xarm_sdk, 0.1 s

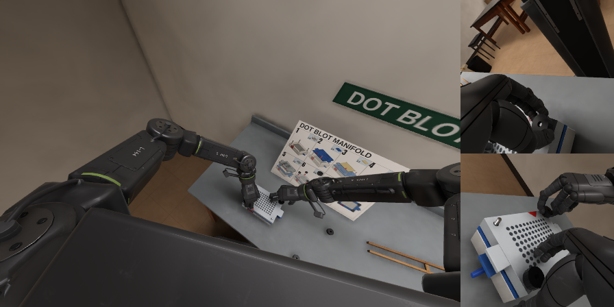R 361 -158 72, 1 4 -100, -3 100 4, 66, tips 13 0 105, 20 79 105, 5 79 105, -9 33 56, -18 33 50. L 330 -9 77, 0 0 -100, 87 49 0, 16, tips 14 -25 104, 20 -52 105, 5 -54 105, -8 -34 50, -18 -33 45. Base. Camera 118 15 749, 54 12 -83, 22 -98 0
right.set_servo_cartesian([361.1, -157.9, 71.8, 177.7, 0.7, -178.5])
right.set_gripper_position(700)
right.move_thumb(13.0, -0.4, 104.9)
right.move_index(19.8, 78.6, 105.3)
right.move_middle(5.3, 78.5, 105.1)
right.move_ring(-8.7, 33.3, 55.7)
right.move_little(-18.3, 33.3, 49.8)
left.set_servo_cartesian([329.7, -8.8, 77.3, 179.8, -0.1, 119.6])
left.set_gripper_position(164)
left.move_thumb(14.3, -24.6, 103.9)
left.move_index(20.5, -51.8, 105.4)
left.move_middle(5.4, -53.8, 105.2)
left.move_ring(-7.9, -33.6, 49.5)
left.move_little(-17.8, -33.5, 44.5)
base.move(0.0, 0.0, 0.0)

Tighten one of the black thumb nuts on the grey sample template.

right.set_servo_cartesian([361.2, -159.8, 58.7, 180.2, 0.1, -178.6])
right.set_gripper_position(740)
right.move_thumb(13.0, 0.6, 104.8)
right.move_index(20.2, 78.5, 105.7)
right.move_middle(4.3, 85.9, 108.0)
right.move_ring(-8.7, 33.3, 55.6)
right.move_little(-18.1, 33.3, 50.0)
left.set_servo_cartesian([331.4, -8.5, 76.8, 179.9, -0.2, 103.1])
left.set_gripper_position(8)
left.move_thumb(14.8, -43.3, 97.5)
left.move_index(18.0, -42.7, 101.9)
left.move_middle(5.1, -43.4, 100.6)
left.move_ring(-7.9, -34.6, 47.5)
left.move_little(-17.7, -33.7, 44.2)
base.move(0.0, -0.1, 0.0)
